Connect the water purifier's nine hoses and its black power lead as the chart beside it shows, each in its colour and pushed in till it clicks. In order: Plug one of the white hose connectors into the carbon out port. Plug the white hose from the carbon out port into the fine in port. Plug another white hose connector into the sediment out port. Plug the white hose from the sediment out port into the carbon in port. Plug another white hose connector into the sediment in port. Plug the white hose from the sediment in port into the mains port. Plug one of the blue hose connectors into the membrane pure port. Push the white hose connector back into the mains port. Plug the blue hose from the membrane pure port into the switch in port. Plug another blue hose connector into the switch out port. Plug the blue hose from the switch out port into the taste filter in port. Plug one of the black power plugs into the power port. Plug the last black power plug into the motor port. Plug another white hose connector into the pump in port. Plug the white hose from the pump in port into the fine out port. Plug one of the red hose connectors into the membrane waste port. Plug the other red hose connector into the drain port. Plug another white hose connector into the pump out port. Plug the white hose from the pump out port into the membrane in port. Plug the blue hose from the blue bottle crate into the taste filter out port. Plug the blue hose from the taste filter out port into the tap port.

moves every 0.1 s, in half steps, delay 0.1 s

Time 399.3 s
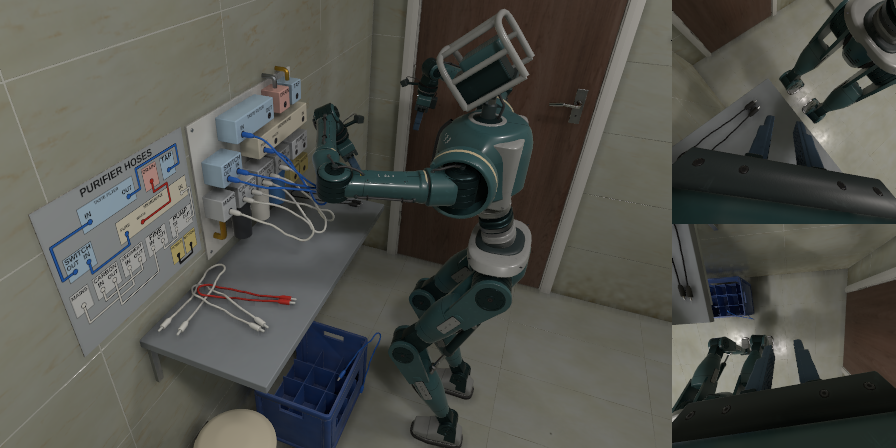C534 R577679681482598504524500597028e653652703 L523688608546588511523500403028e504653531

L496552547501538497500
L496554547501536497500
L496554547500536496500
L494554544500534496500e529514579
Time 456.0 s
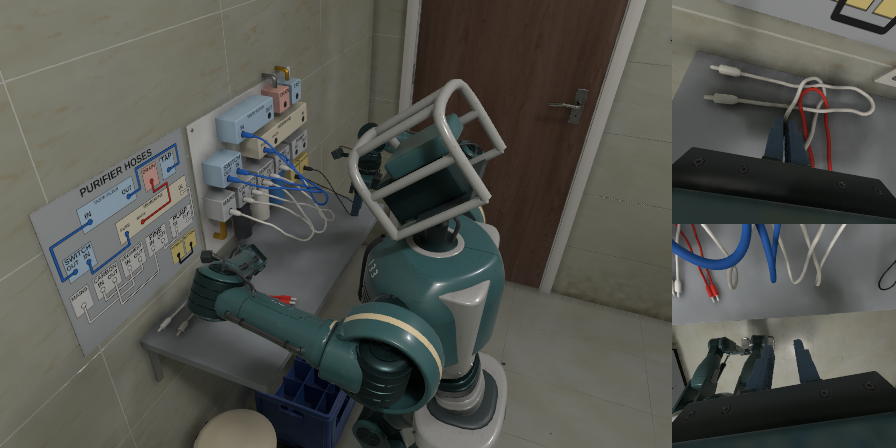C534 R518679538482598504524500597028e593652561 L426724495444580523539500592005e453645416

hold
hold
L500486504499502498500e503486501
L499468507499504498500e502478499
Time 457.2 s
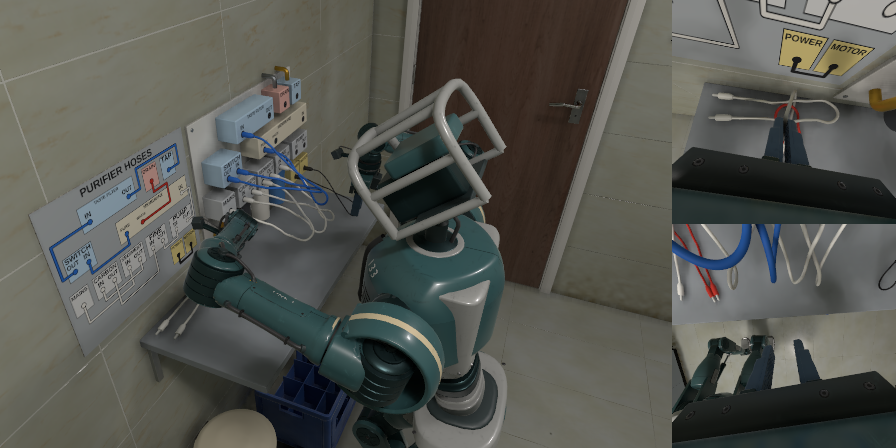C534 R518679538482598504524500597028e593652561 L424699500449582526546500589005e455632414

L499434509e510468498
L499434507e510472498
L499434507501500502500e510474498
L500436506e510474498
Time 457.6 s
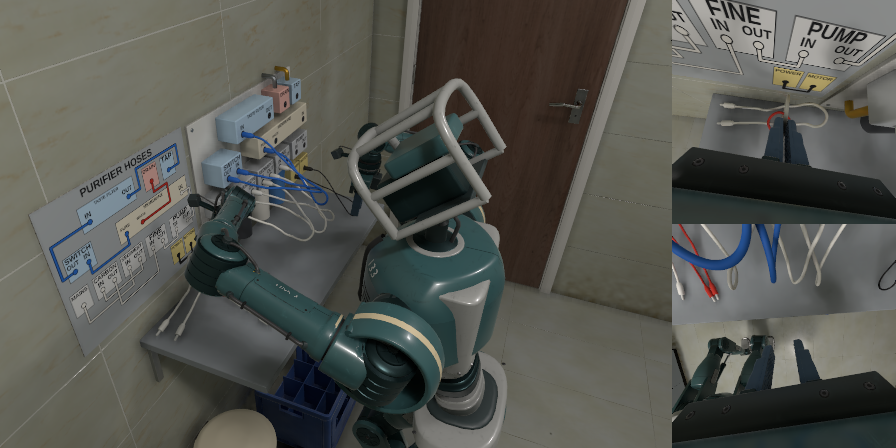C534 R518679538482598504524500597028e593652561 L424685502449582527546500589005e457626414

L500440506e511476500
L500446506e510482504
L500458506e509486501
L499470503501500502500e506488500
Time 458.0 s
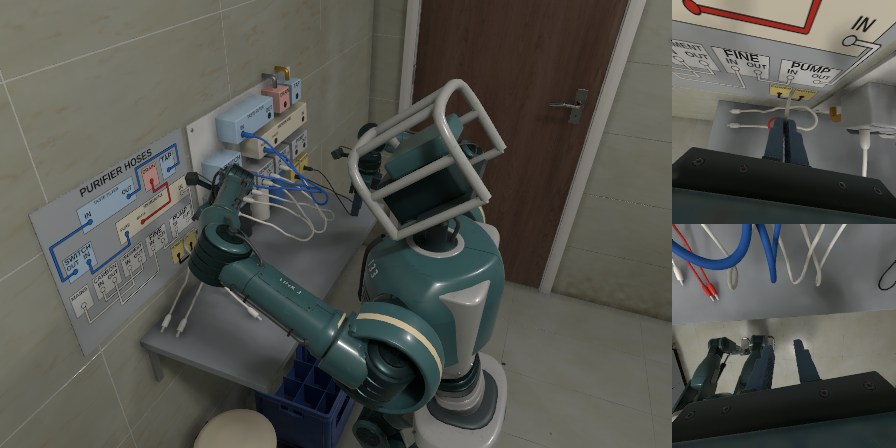C534 R518679538482598504524500597028e593652561 L424673504448581527546500589005e459622414

L498482501e504492498
L498488501e502496499
Le500498500
hold
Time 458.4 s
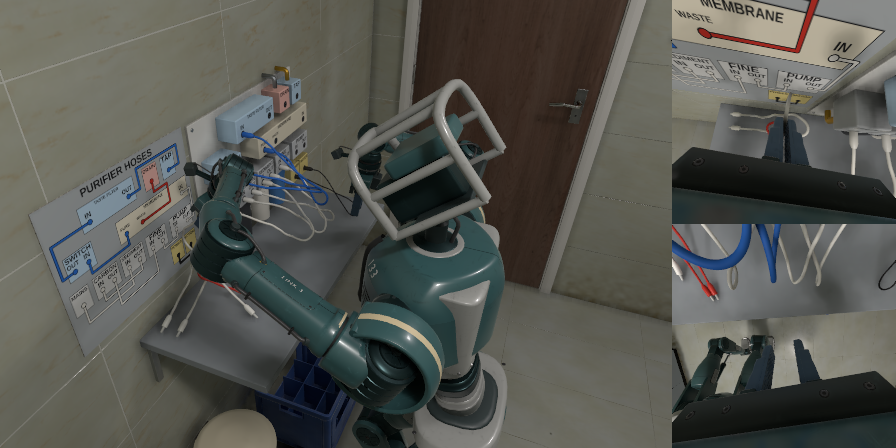C534 R518679538482598504524500597028e593652561 L424669504448581527546500589005e460621414

hold
hold
hold
hold
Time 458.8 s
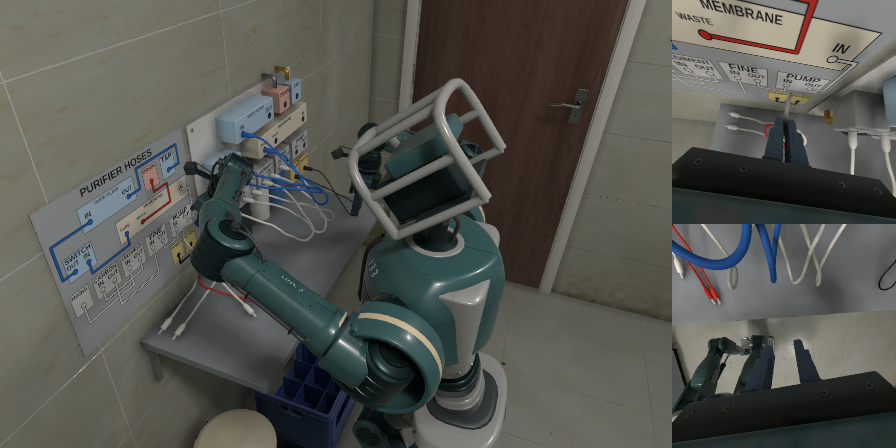C534 R518679538482598504524500597028e593652561 L424669504448581527546500589005e460621414

hold
hold
L500486500
L500470500
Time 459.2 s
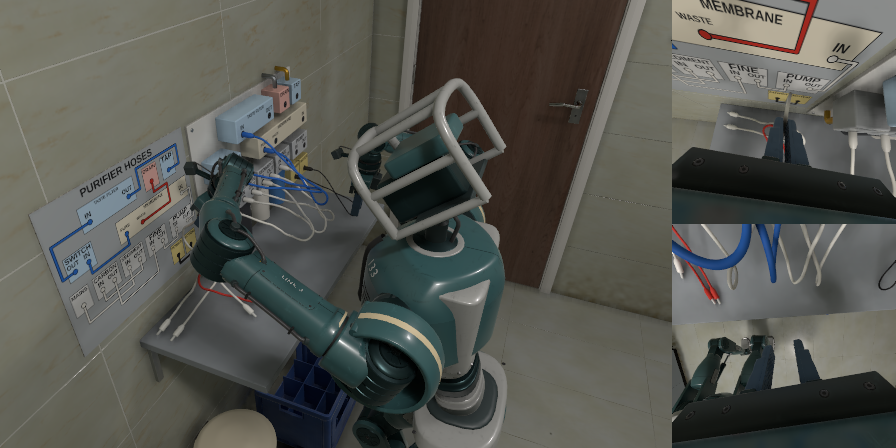C534 R518679538482598504524500597028e593652561 L424669504448581527546500589005e460621414

L501456502
L501454502
L501452502503500501500
L498450501
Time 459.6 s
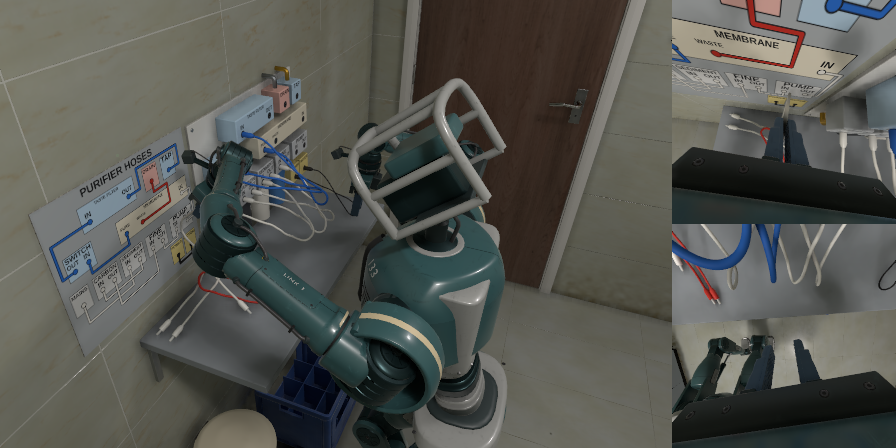C534 R518679538482598504524500597028e593652561 L424662504448581527546500589005e461618415

L500450500e516478502
L501452502
L501450502501500502500
L498450501501500502500
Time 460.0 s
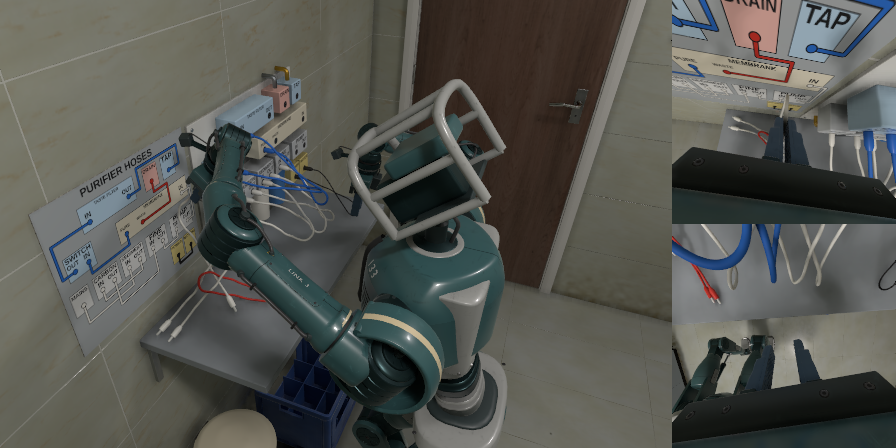C534 R518679538482598504524500597028e593652561 L424651504447580528546499589005e464614415

L498450501
L501450502501500502500
L501450502
L500452500501500502500
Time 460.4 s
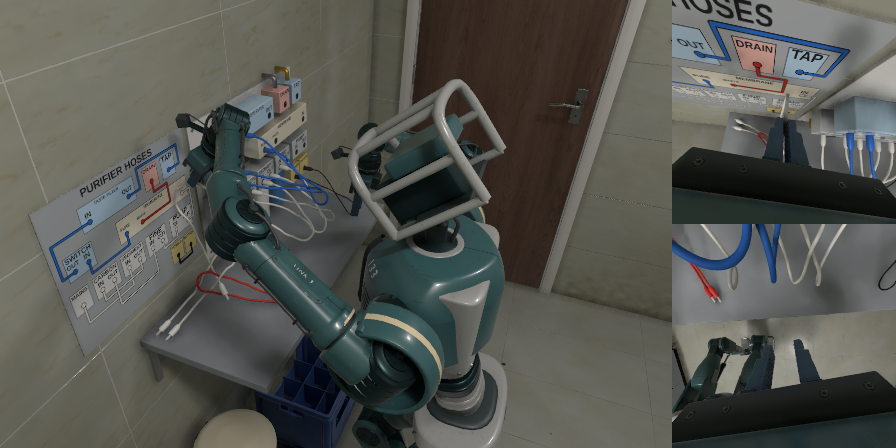C534 R518679538482598504524500597028e593652561 L424640505447580528546500589005e467612417

L500454500
L499454503501500502500
L499462503
L500474500
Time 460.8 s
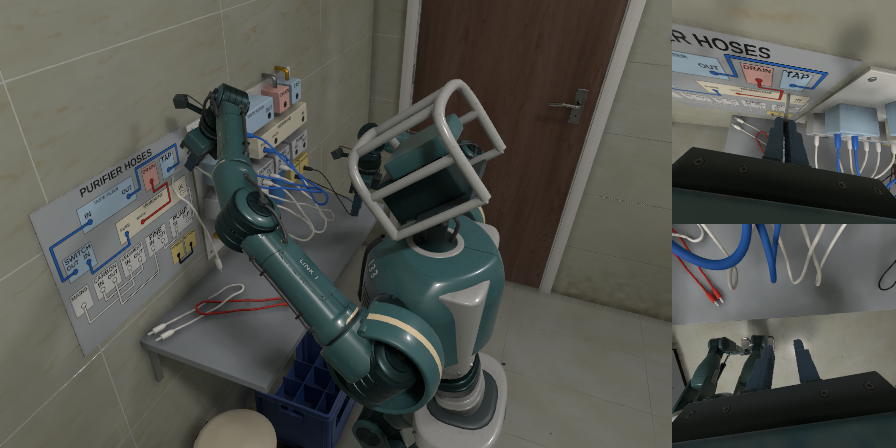C534 R518679538482598504524500597028e593652561 L424629505446579529546500589005e471609421

L500484500
L500490500
hold
hold
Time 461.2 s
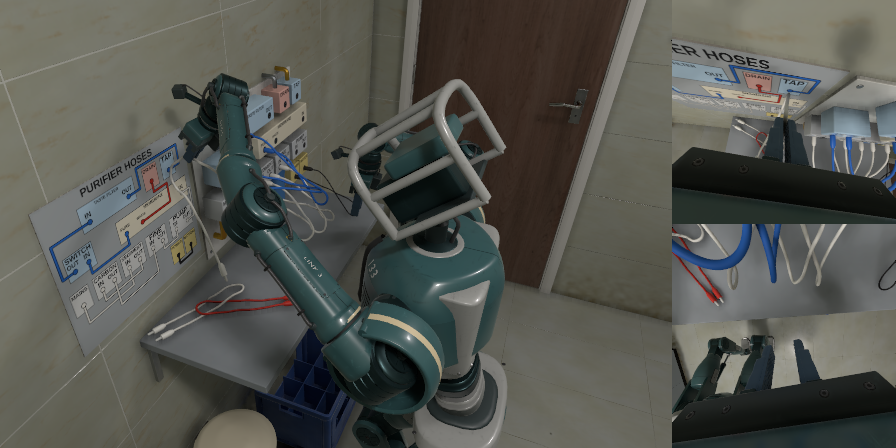C534 R518679538482598504524500597028e593652561 L424626505446579529546500589005e472609422

hold
hold
hold
hold
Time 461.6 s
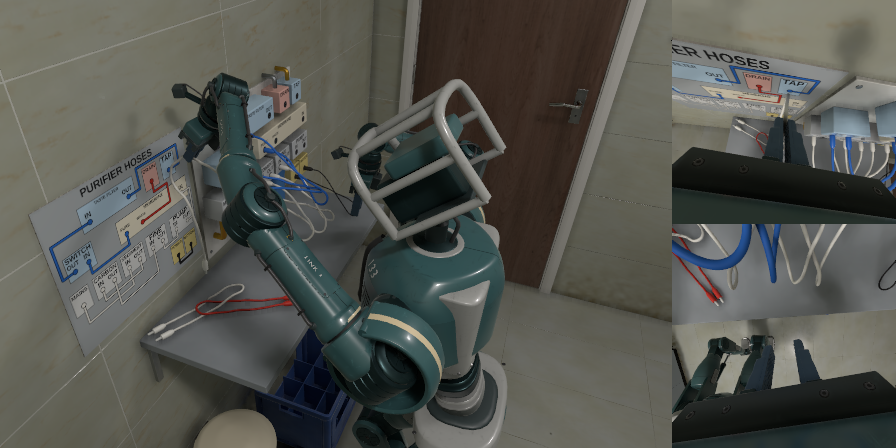C534 R518679538482598504524500597028e593652561 L424626505446579529546500589005e472609422

hold
hold
hold
hold
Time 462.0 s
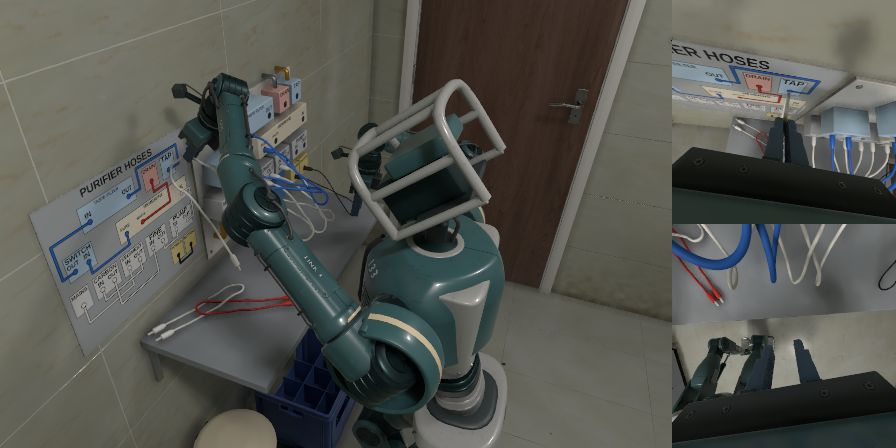C534 R518679538482598504524500597028e593652561 L424626505446579529546500589005e472609422

hold
hold
hold
hold
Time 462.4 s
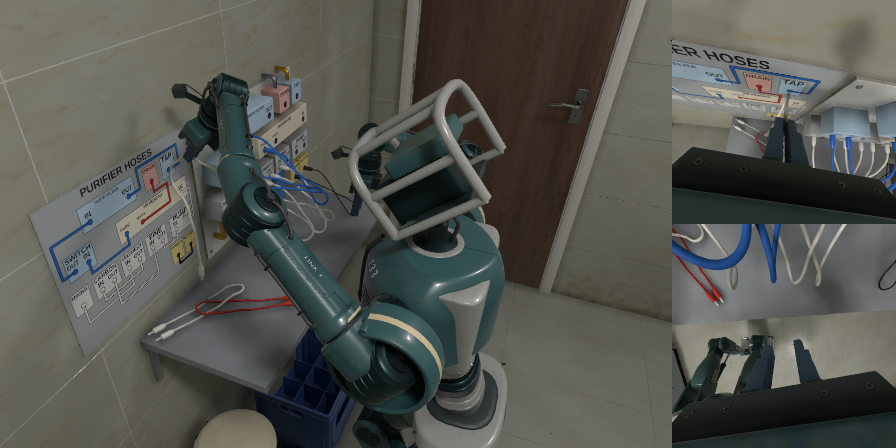C534 R518679538482598504524500597028e593652561 L424626505446579529546500589005e472609422

hold
hold
hold
hold
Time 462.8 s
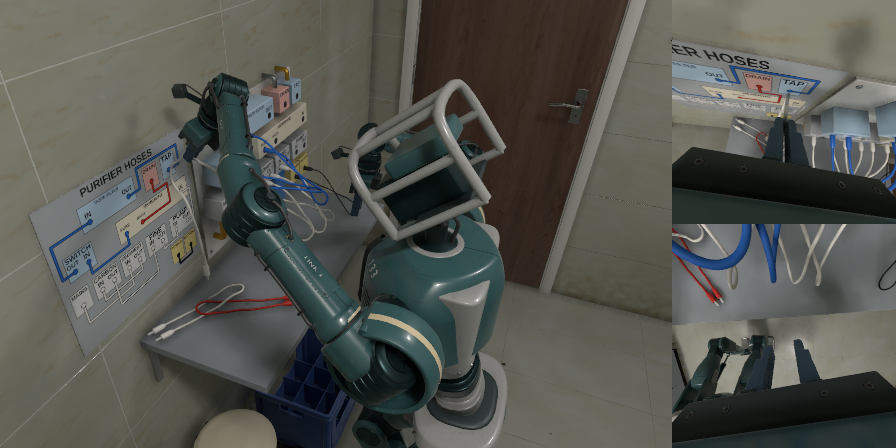C534 R518679538482598504524500597028e593652561 L424626505446579529546500589005e472609422

hold
hold
hold
hold
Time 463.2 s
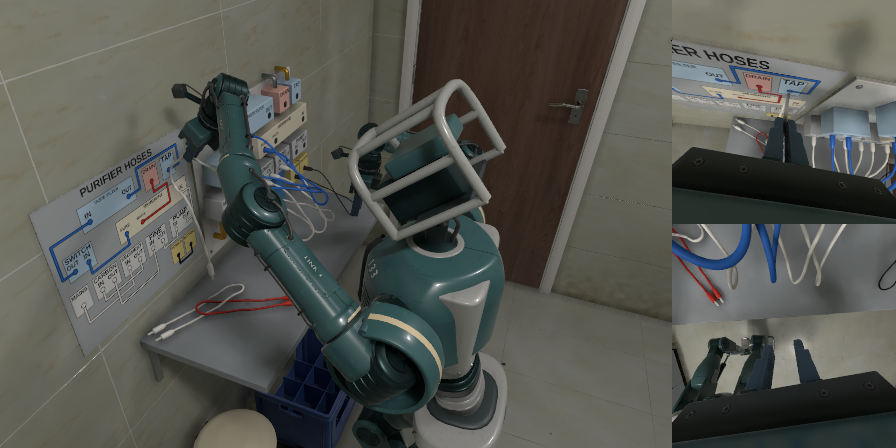C534 R518679538482598504524500597028e593652561 L424626505446579529546500589005e472609422

hold
hold
hold
hold
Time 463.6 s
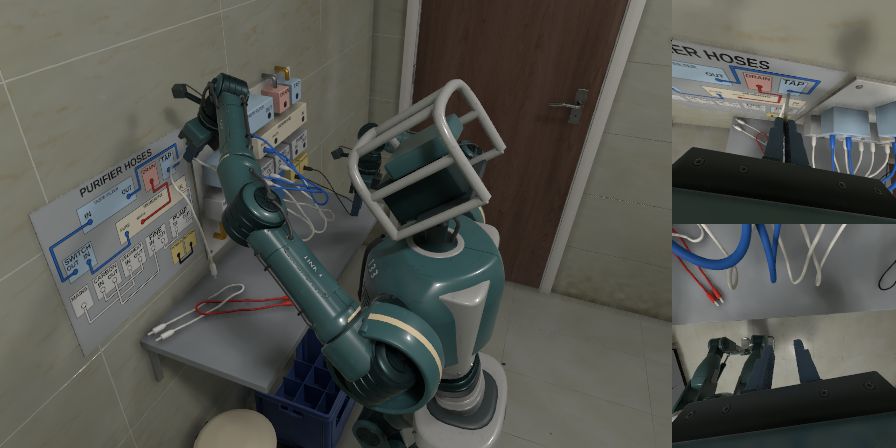C534 R518679538482598504524500597028e593652561 L424626505446579529546500589005e472609422

hold
hold
hold
hold
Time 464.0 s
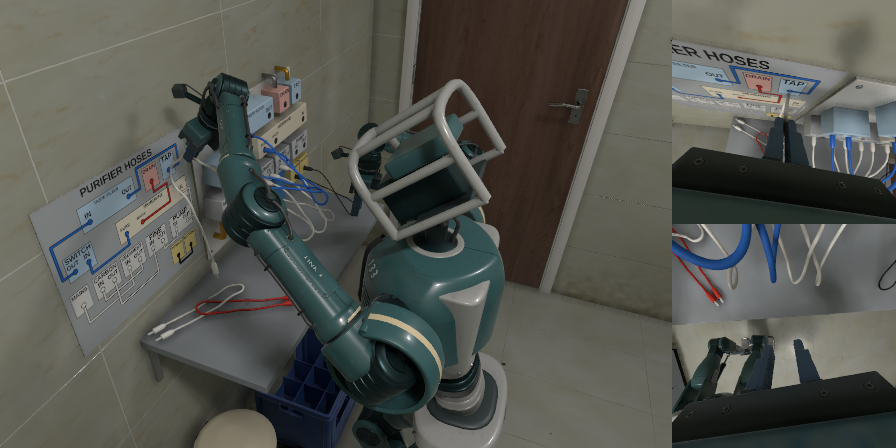C534 R518679538482598504524500597028e593652561 L424626505446579529546500589005e472609422

hold
hold
hold
hold
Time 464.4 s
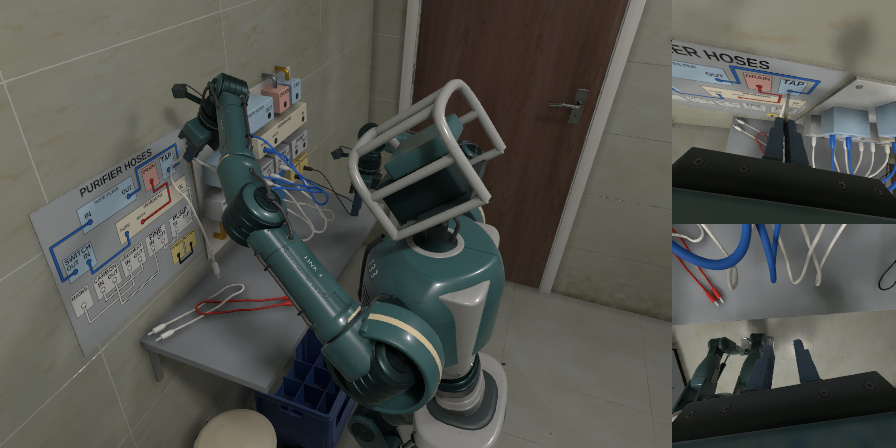C534 R518679538482598504524500597028e593652561 L424626505446579529546500589005e472609422

hold
hold
hold
B496503500
B487510500
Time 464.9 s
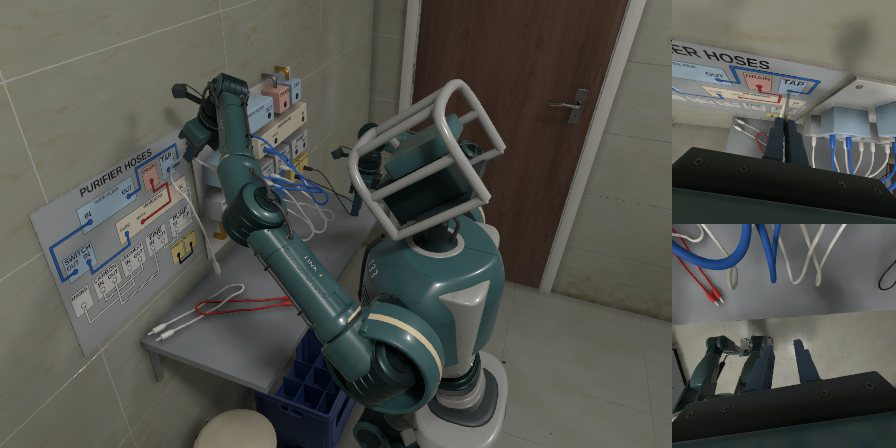C534 R518679538482598504524500597028e593652561 L424626505446579529546500589005e472609422

B477519500
B472524501
B472523501
B479518500
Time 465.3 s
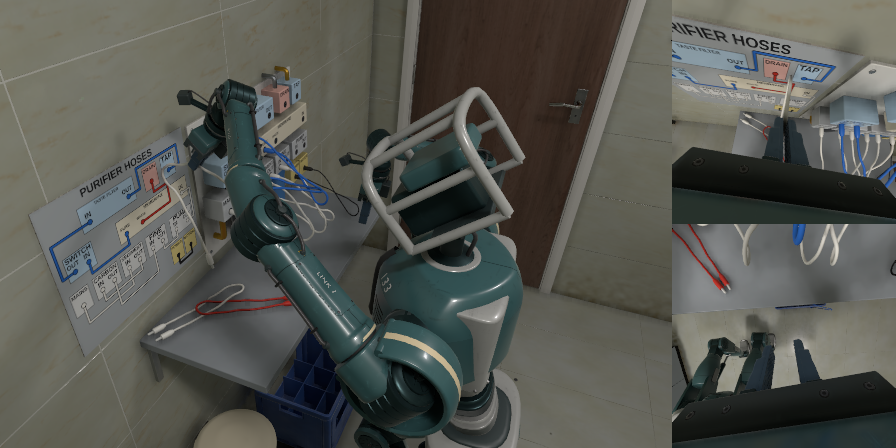C534 R524679526482598504523500597028e598652551 L430626493446579529546500589005e477609412

B489509500
hold
hold
L499500503
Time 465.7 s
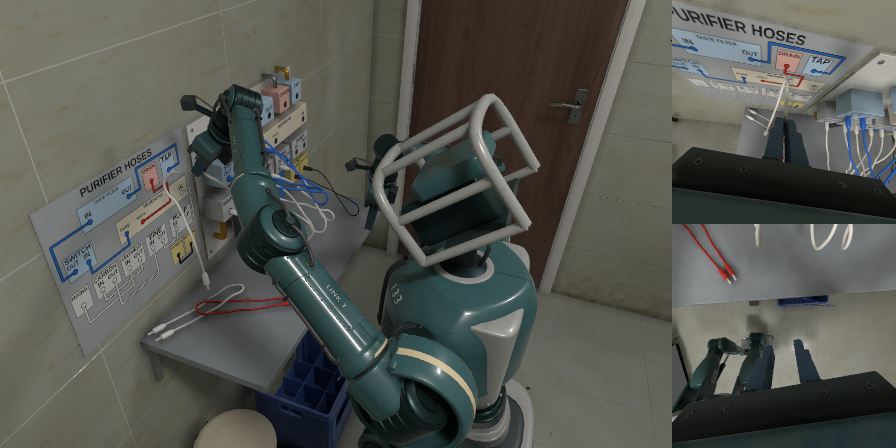C534 R526679522482598504523500597028e602652545 L432626489446579529546500589005e481609405

hold
hold
hold
hold
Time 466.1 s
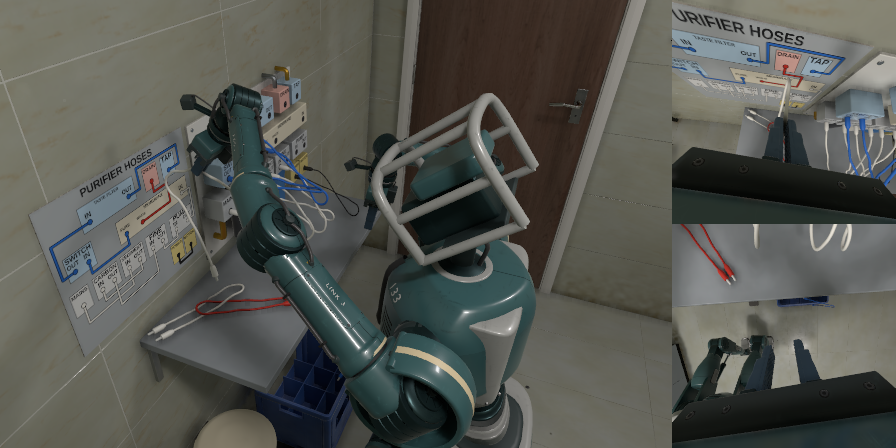C534 R526679522482598504523500597028e602652545 L432626489446579529546500589005e481609406

hold
hold
hold
hold
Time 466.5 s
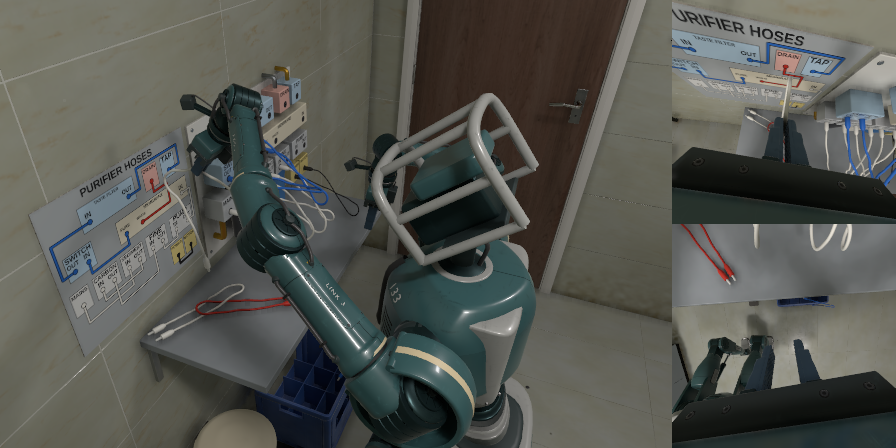C534 R526679522482598504523500597028e602652545 L432626489446579529546500589005e481609406

hold
hold
hold
hold
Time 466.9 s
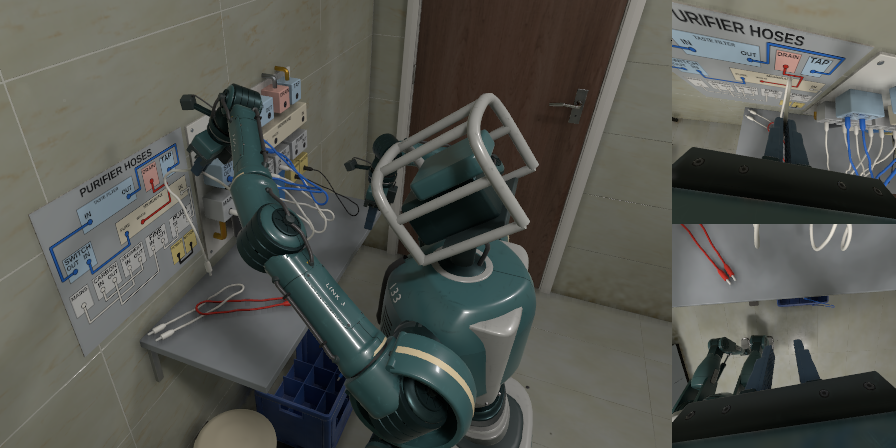C534 R526679522482598504523500597028e602652545 L432626489446579529546500589005e481609406

hold
hold
hold
hold
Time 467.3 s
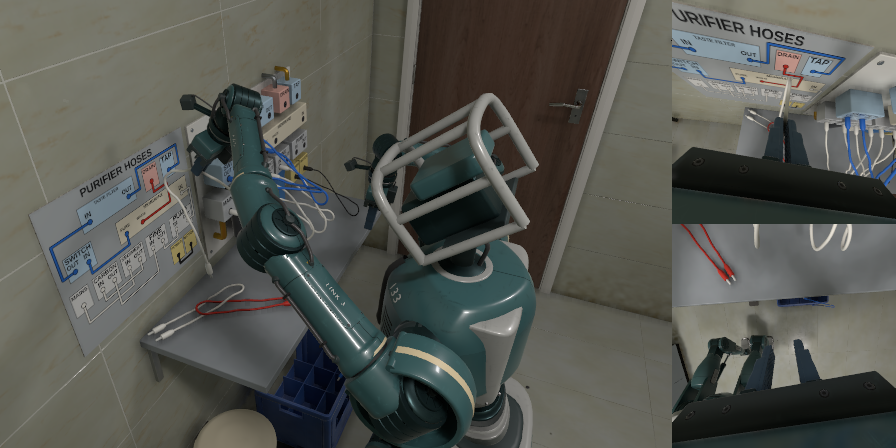C534 R526679522482598504523500597028e602652545 L432626489446579529546500589005e481609406

hold
hold
hold
hold
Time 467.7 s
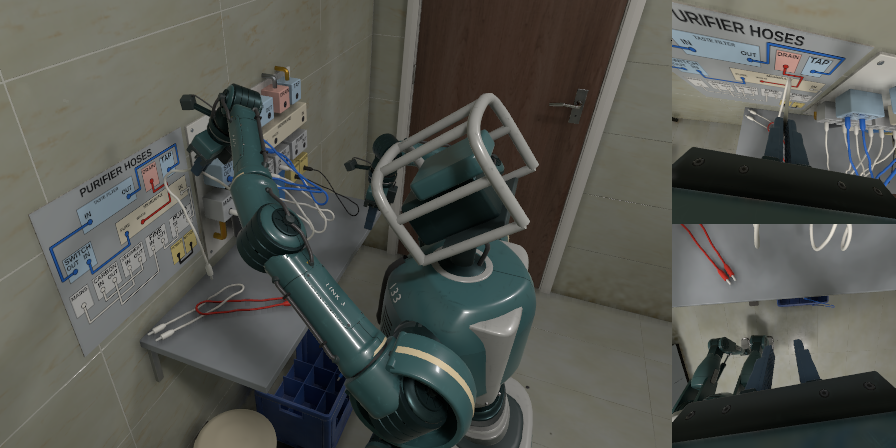C534 R526679522482598504523500597028e602652545 L432626489446579529546500589005e481609406

Re502498499
hold
Re499498498
Re499500498
